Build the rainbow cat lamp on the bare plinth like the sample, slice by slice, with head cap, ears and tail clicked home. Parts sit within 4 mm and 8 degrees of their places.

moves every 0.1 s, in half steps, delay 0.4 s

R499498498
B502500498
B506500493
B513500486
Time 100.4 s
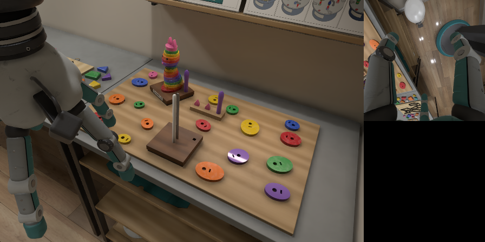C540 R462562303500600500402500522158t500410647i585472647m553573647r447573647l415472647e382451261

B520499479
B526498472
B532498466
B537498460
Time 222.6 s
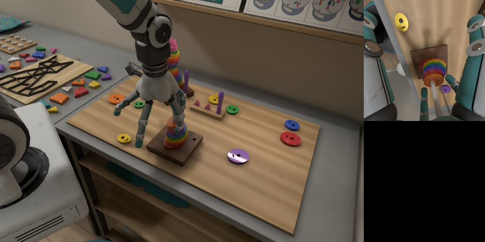C540 R487612384505600502600495492145t500382627i609464631m537549647r463550646l391464631e430481329

R418518522498532501500
R412536524498538501500
R419550524498538501500
R428556520499534503500
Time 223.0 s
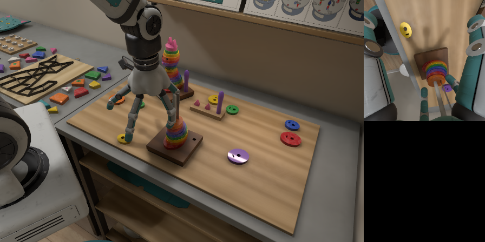C540 R480609385505600502599495486145t500382627i609464631m536549647r464550646l391464631e426480325

R441556514499526503500
R454554509501518502500
R471548504501510502500
R486538502
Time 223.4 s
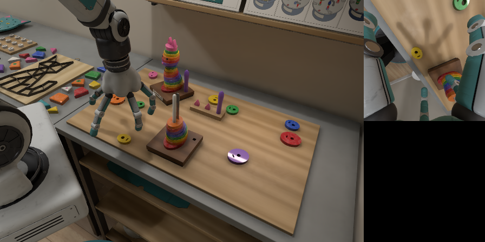C540 R462616391506600499592494461145t500382627i609464631m536549647r464550646l391464631e425480328

R496520500
hold
hold
hold
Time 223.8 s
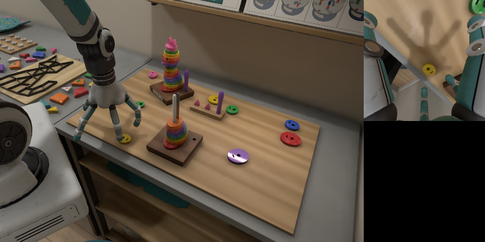C540 R451627393505600497585494448145t500382627i609464631m536549647r464550646l391464631e428482339

R499514498
R499528498
R501526497
R502516499
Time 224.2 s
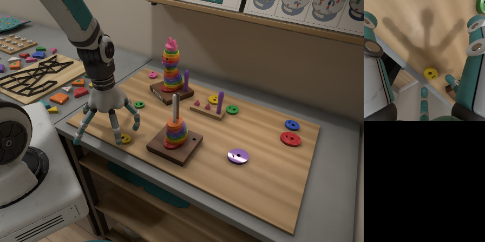C540 R451630393504600497585495448145t500382627i609464631m536549647r464550646l391464631e429483342

R501508497
R501504497
R499502498
R499500498
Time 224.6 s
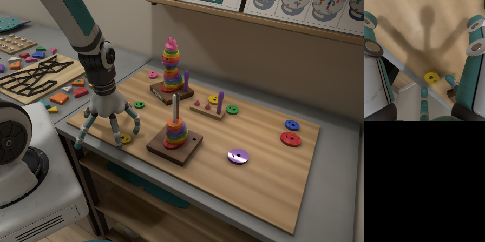C540 R451635394504600497585495448145t500382627i609464631m536549647r464550646l391464631e431484346

Rm499500499
hold
Rm493492499r506492500
Rm495493500
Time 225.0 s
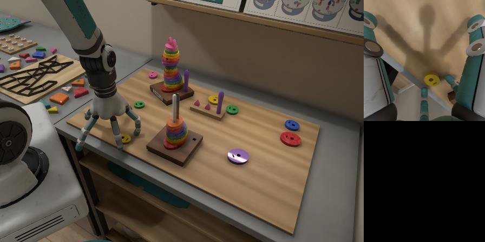C540 R451636394504600497585495448145t500382627i609464631m536550647r464550646l391464631e431485348

hold
Rm496494501r505494501
Rm497495501r504494500
Rm498495501r504494500
Rm497495501r505494500
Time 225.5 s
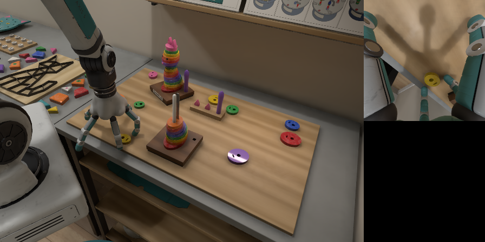C540 R451636393504600497585495448137t500382627i609464631m532545646r467545646l391464631e431485348

Rm497494501r504494500
Rr504494500
R499502498501498502500r504494500
hold
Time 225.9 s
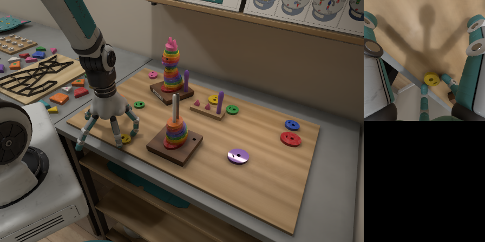C540 R451636393504600497585495448129t500382627i609464631m530542647r472539647l391464631e431485348

hold
hold
hold
Rm495491499r503496500
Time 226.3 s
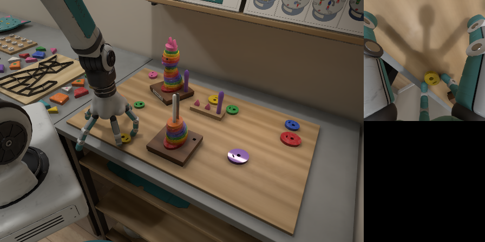C540 R451636394505600498585495448123t500382627i609464631m529541648r476532647l391464631e431485348

Rm496491499
hold
hold
Rr502499499
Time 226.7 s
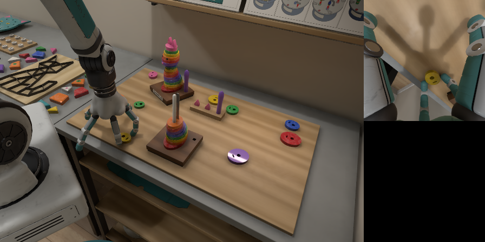C540 R451636394505600498585495448121t500382627i609464631m529541648r478530647l391464631e431485347

Rr503499499
hold
hold
hold
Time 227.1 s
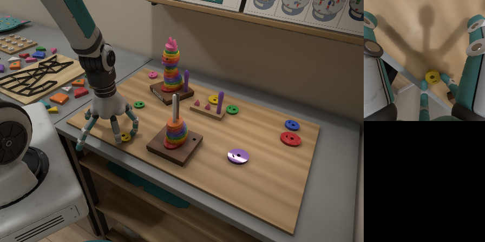C540 R451636394505600498585495448117t500382627i609464631m528540648r480527647l391464631e431485348

Rm496492499r503498500
Rr504497500
hold
Rr504498500
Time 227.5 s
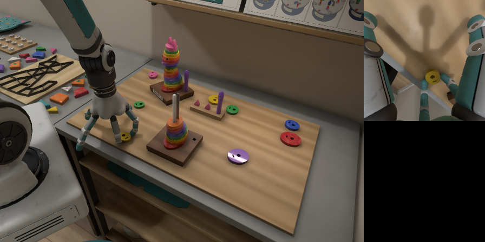C540 R451636394505600498585495448116t500382627i609464631m528540648r481526646l391464631e431485348

Rr502500500
Rr501502500
Rr500505500
Rr498507500
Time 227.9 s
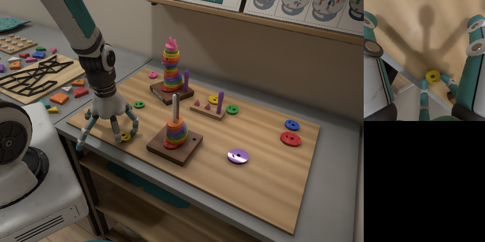C540 R451636394505600498585495448114t500382627i609464631m528540648r483523647l391464631e431485348

Rr499507500
Rr499505500
Rr501501499
Rr503497499
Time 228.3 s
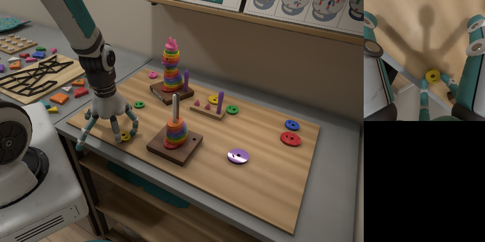C540 R451636394505600498585495448114t500382627i609464631m528539648r483523647l391464631e431485348

Rr504494499
Rr502494500
Rr501495501
Rr502496501
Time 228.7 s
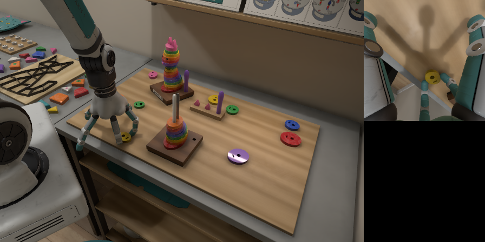C540 R451636394505600498585495448118t500382627i609464631m528538648r480529647l391464631e431485347

hold
Rm499498500r500501500
Rm502505500r497504499
Rm503510500
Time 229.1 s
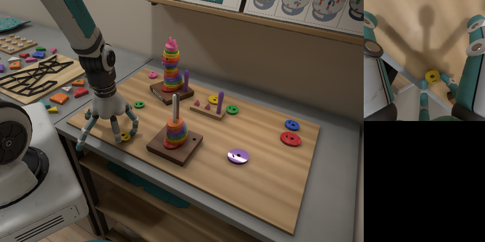C540 R451636394505600498585495448114t500382627i609464631m528538648r481523647l391464631e431485347

Rm503511501
Rm503512501r497505499
Rm503512501r496506501
Rm504511500r495507501
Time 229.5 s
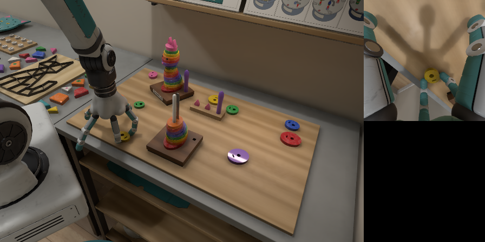C540 R451636394505600497585495448113t500382627i609464631m528535648r481523647l391464631e431485348

Rr494508501
Rm504505501r495507501
Rm503498501r494508501
Rm503492502r493509501
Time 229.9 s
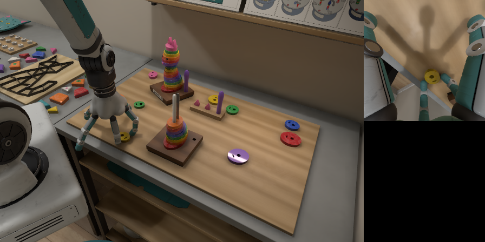C540 R450636394505600498586495448121t500382627i609464631m529541648r477529646l391464631e431485348

Rm503491501r493509501
Rm503490501r494509501
R500502500501500502500m501488500r498503500
R500502504501516502500m500486498r501499499
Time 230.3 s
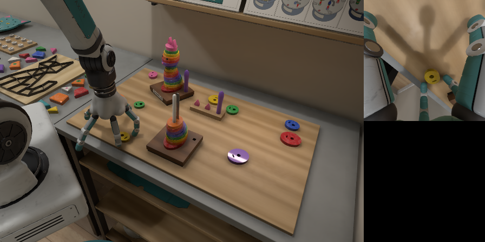C540 R451636394504600498585495448130t500382627i609464631m531547648r473535647l391464631e431485348

R500500511501538502500m499487498r502497499
R499500513501534502500m496491498
R499502513501516502500m496501499r501499500
R501502508m498509500r501500500
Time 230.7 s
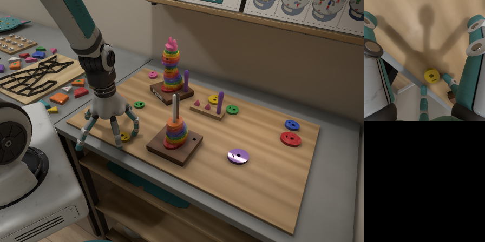C540 R451636393505600498585495448136t500382627i609464631m533543649r466545648l391464631e431485347

Rm498511500
R500502500m499513500r503499499
Rm500514500r505498499
Rm503512500r507496499
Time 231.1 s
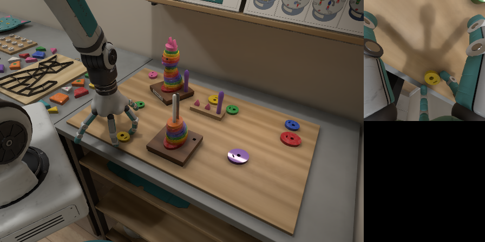C540 R451636396504600497573495431128t500382627i609464631m531533647r468542647l391464631e432485349

Rm505508500r506496499
Rm505500500r506495499
Rm500490501r504495501
Rm499488501r502497501
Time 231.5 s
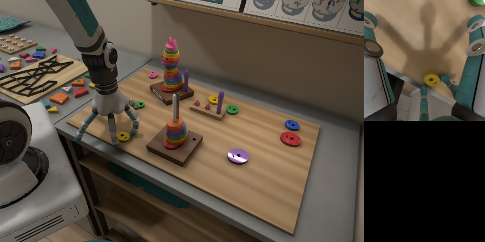C540 R451636397504600497572495431133t500382627i609464631m528544647r468543647l391464631e432486350

Rm499490501r502497501
Rm500496500
Rm500499500
hold
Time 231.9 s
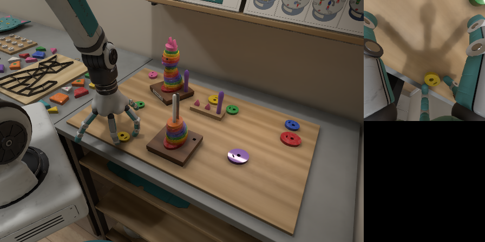C540 R451636397504600497572495431132t500382627i609464631m531549647r474539646l391464631e432486350

Rm500500501r502497499
Rm500501500r502496499
hold
hold
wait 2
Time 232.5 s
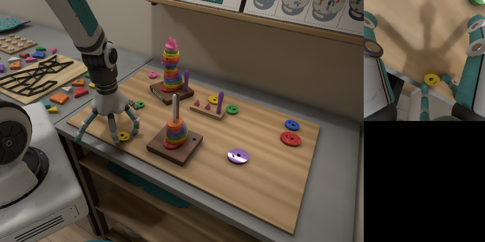C540 R451636397504600497572495431129t500382627i609464631m531544648r474538647l391464631e432486350

Rm496491499r503495501
Rm497492500
Rr502496501
Rr501495501
Rr501495501
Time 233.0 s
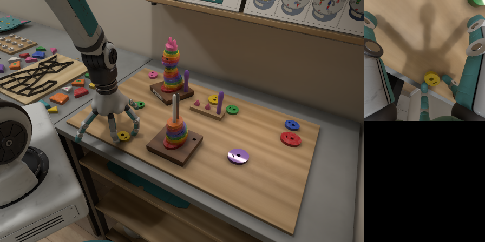C540 R451636397504600497572495431127t500382627i609464631m530545647r476535646l391464631e432486350

Rr501494501
Rr501496500
Rr501496500
hold
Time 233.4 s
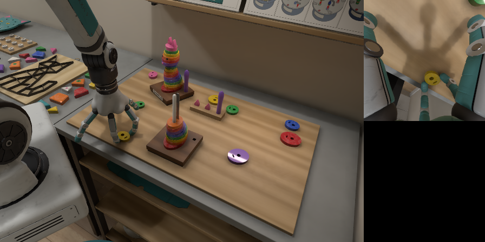C540 R451636397504600497573495431121t500382627i609464631m527538647r477533647l391464631e432485350

hold
Rm496495500r501494499
hold
Rm496495500r501495499
Rm496495500
Rm496496501
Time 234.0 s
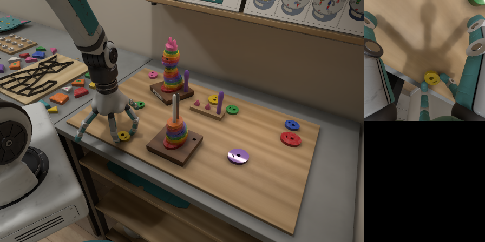C540 R451636397504600496573495431120t500382627i609464631m527537647r477533648l391464631e432486350

Rm495496501r502495500
hold
Rm497496500r502499500
hold
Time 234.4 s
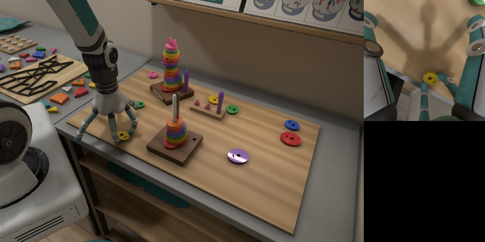C540 R451636397504600496573495432117t500382627i609464631m525533648r476533648l391464631e432486350

Rm497496499
hold
Rm496495499
Rm504507501r493507501
Rm505509501
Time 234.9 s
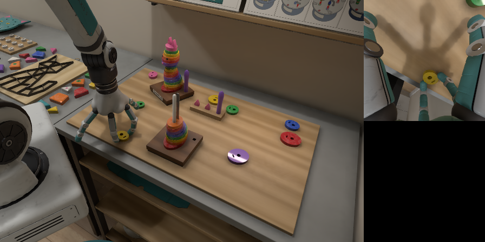C540 R451636397505600497572495431115t500382627i609464631m524533649r475530648l391464631e431485350

Rm506510501r493508501
Rm507509501r493509501
Rm508508501r493509501
Rm509508501r493509501
Rm509508501r493509501
hold
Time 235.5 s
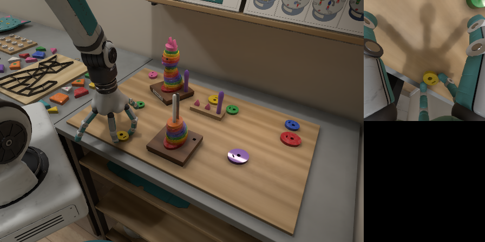C540 R451636398504600497573495431121t500382627i609464631m525536649r473533648l391464631e431485350

hold
hold
hold
R501502497500504500500
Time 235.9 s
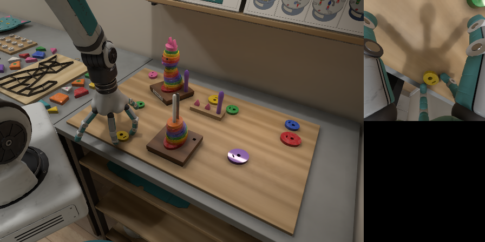C540 R451636397504600497572495431129t500382627i609464631m530540649r469538648l391464631e431485350

R500502500501510502500
R496502502m496499499r502499499
R496502502m493496499r503496499
R498504501500500500500m490494499r504493499
Rm490493499r504493499
Rr502495500
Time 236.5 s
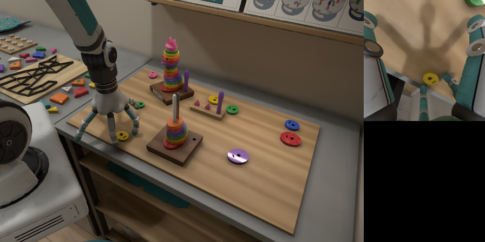C540 R451635398504600497570495429135t500382627i609464631m533544649r467542649l391464631e432486350

Rm492493499
Rm495493499r499501501
Rm498493500r497504501
Rm497489498r506495500
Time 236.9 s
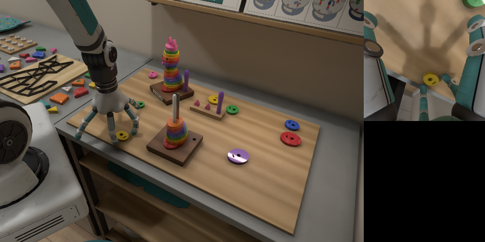C540 R451636398505600497569494428131t500382627i609464631m530543649r469539648l391464631e432486351

Rm498488497r508495499
Rm499488497
Rm500493498
Rm500497500r505496500
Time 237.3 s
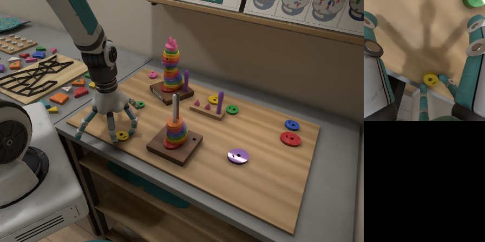C540 R450636398504600496569494428124t500382627i609464631m525538648r471537648l391464631e431486351

hold
hold
hold
hold
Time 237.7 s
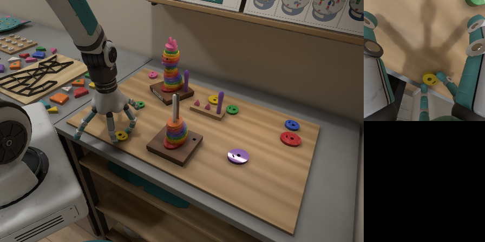C540 R450636398504600496569494428117t500382627i609464631m524527645r473536648l391464631e432486351

hold
R502486499503496501500
R504468498503490501500
R510450493502482499500r504498499
R517438488502472499500
R526428485500460500500r504498500
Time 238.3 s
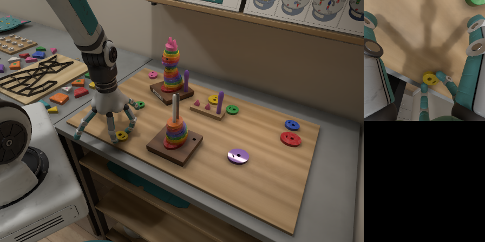C540 R450635398504600496569494428115t500382627i609464631m524525646r474535648l391464631e432486351

R532426482499452498500m498499499r504498500
R535426481499448498500r505498500
R535430481497444499500
R538432482497442499500
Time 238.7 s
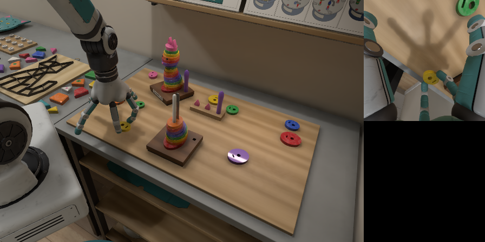C540 R453624397504600498581495441113t500382627i609464631m525525646r477533648l391464631e429483341

R538436482499440498500
R540436481499440498500
R540438481499440498500
R542440480499440498500
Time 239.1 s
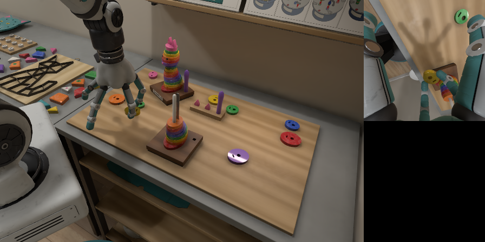C540 R461609393506600499597494478112t500382627i609464631m526524645r478532648l391464631e424480325

R544440481499442498500
R548440480500442500500
R552440478500442500500
R553444475499446498500
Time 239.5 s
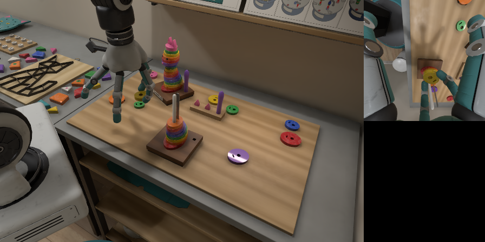C540 R469595389507600502597493523112t500382627i609464631m526524645r478532648l391464631e418480315

R556452474499452498500
R556468474499460498500
R554486475499470498500
R543504478500480500500
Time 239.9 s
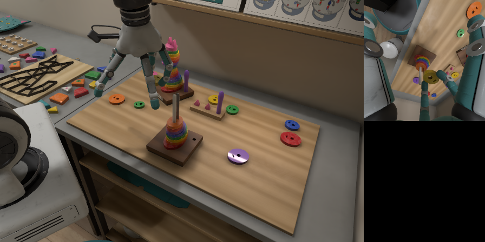C540 R479582385505600505578493562112t500382627i609464631m526524645r478532648l391464631e414481312

R530516483500486500500
R514512492
R503504497
hold
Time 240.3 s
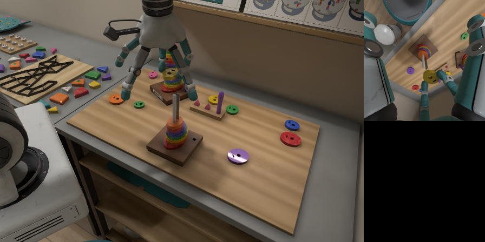C540 R491576380504600507559492580112t500382627i609464631m526524645r478532648l391464631e414481314

hold
R498512494501508493500
R495524493502514488500
R495528493
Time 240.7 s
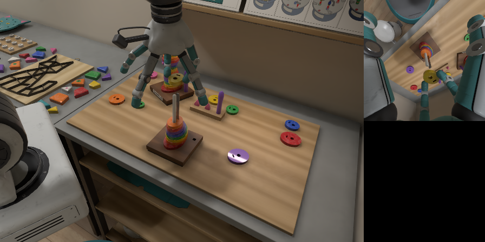C540 R494579379504600507555492583112t500382627i609464631m526524645r478532648l391464631e416480316

R498528496
R502526499
R501520497
R501516497
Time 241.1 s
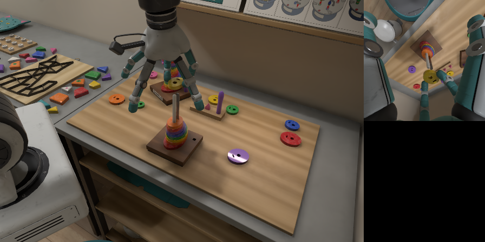C540 R493582378509599507560489579112t500382627i609464631m526524645r478532648l391464631e414480315

R499514498
R499514498
R501518497
R501532497
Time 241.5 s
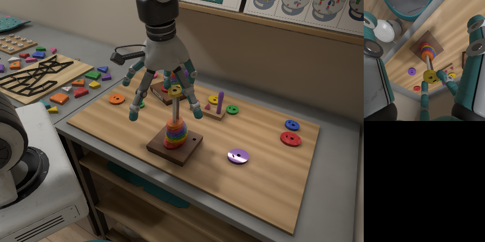C540 R493587378509599507560489579112t500382627i609464631m526524645r478532648l391464631e416480316

R499548498
R499556498
R501558497
R501552497
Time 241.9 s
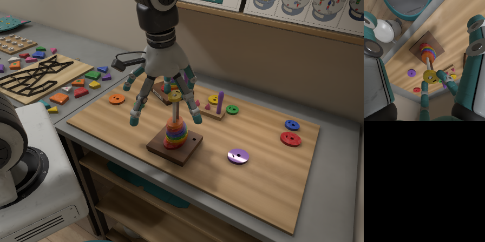C540 R493591378509599507560489579112t500382627i609464631m526524645r478532648l391464631e417480317

R501540497
R499530498
R499522498
R499510498
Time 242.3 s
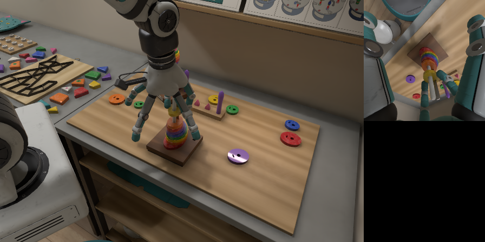C540 R493604378509599507560489579112t500382627i609464631m526524645r478532648l391464631e423480322

hold
hold
Rt500506505m504505500r495506500
Rt500515512m503505499
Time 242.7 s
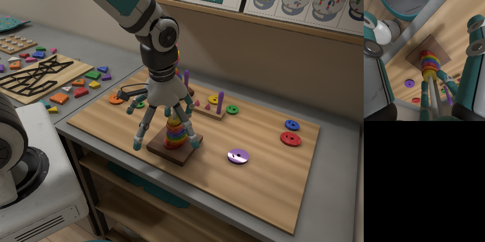C540 R493610378509599507560489579112t500382627i609464631m526524645r478532648l391464631e428480326

Rt500515512r495506500
Rt500516510m503507500r496506499
Rt500517509m503510502r496505499
Rt500520509m502512502r497503499
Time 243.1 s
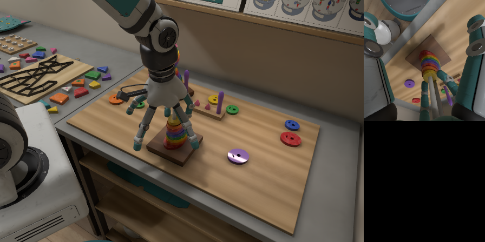C540 R493610378509599507560489579113t500384629i609464631m527526645r477534648l391464631e428480326

Rt500520507r498501499
Rt500520505
Rt500516503m500502500
Rt500514501
